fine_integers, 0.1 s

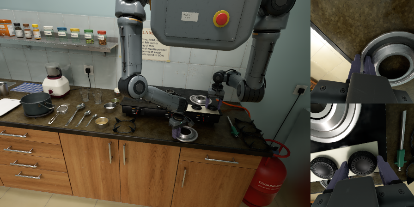R 369 -224 134, 0 0 -100, 0 -100 0, 70. L 164 5 21, 0 0 -100, 64 -77 0, 13. Base. Camera -713 83 693, 88 6 -47, 10 -99 6
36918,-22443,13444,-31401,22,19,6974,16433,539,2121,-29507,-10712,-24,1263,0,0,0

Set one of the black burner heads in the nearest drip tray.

38905,-21532,15344,-31403,12,25,5975,16996,495,6321,-29499,-10722,-34,25,-3,-7,-3
